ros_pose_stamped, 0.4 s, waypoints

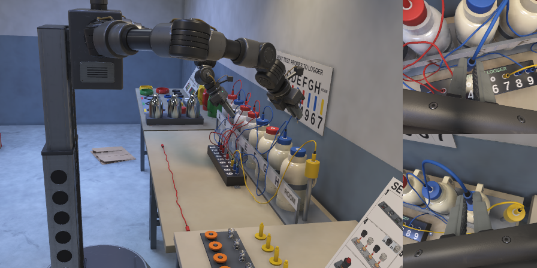R 705 -403 1129, 64 29 -71, 44 -90 3, 10. L 614 48 1009, 61 -17 -77, -39 -91 -11, 10. Base. Camera 118 -1598 1460, 20 93 -31, 98 -20 5
right_pose: {position: {x: 0.7046, y: -0.4026, z: 1.1292}, orientation: {x: -0.898, y: -0.216, z: -0.376, w: 0.073}}
right_gripper: {position: 0.0104}
left_pose: {position: {x: 0.6136, y: 0.0480, z: 1.0095}, orientation: {x: 0.918, y: -0.207, z: 0.339, w: 0.018}}
left_gripper: {position: 0.0104}
base: {forward: 0.0000, left: 0.0000, turn_left: 0.000}

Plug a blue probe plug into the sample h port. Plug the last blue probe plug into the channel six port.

right_pose: {position: {x: 0.7189, y: -0.3851, z: 1.1010}, orientation: {x: -0.890, y: -0.190, z: -0.404, w: 0.092}}
right_gripper: {position: 0.0000}
left_pose: {position: {x: 0.6137, y: -0.0257, z: 0.9701}, orientation: {x: 0.899, y: -0.146, z: 0.407, w: 0.065}}
left_gripper: {position: 0.0000}
